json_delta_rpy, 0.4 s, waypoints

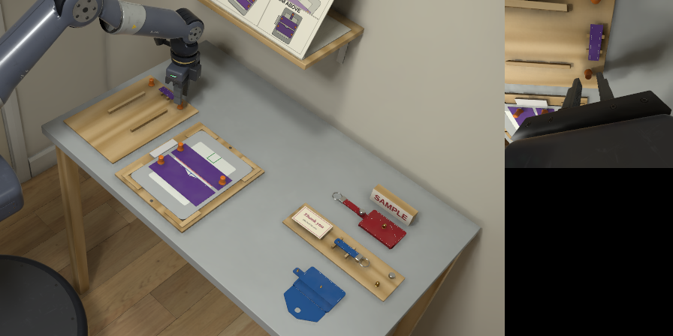R 657 -78 45, 0 0 -100, 93 36 0, 30. Base. Camera -298 -1020 1212, 56 40 -73, 67 -73 13

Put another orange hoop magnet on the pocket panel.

{"arm": {"position": {"x": -0.6, "y": 0.1, "z": -20.8}}, "base": {"forward": 0.0, "left": -0.3, "turn_left": 0.0}}
